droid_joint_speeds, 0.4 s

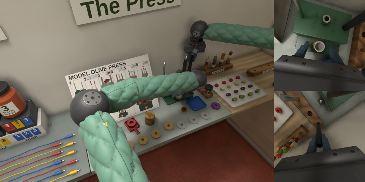R joints 112 41 -109 81 -82 84 -118, 940 -312 139, 15 -7 -99, 40 91 0, 18. L joints 107 13 -107 101 73 -73 -88, 795 -151 42, 50 0 -87, 0 -100 0, 68. Torso joints 560. Base. Camera 238 300 725, 69 -24 -69, -38 -92 -6

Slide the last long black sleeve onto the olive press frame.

[0.19, -0.10, 0.08, -0.12, 0.13, 0.25, -0.04, 0.91, 0.19, 0.29, 0.03, 0.35, 0.11, -0.11, 0.08, 0.38, 0.000, 0.000, 0.000, 0.000]
